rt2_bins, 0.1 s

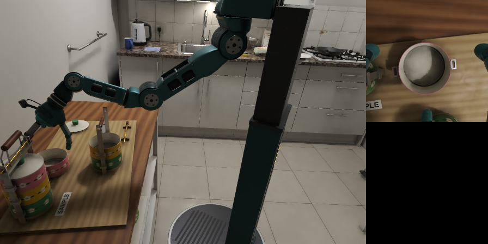R 580 435 148, 35 12 -93, 1 -99 -13, 143, tips 0 -80 152, 69 40 153, -69 40 153. Base. Camera -197 875 652, 40 -79 -48, -88 -47 5

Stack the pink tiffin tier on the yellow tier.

0 128 128 123 128 128 128 8 128 128 128 128 128 128 128 128 128 128 128 128
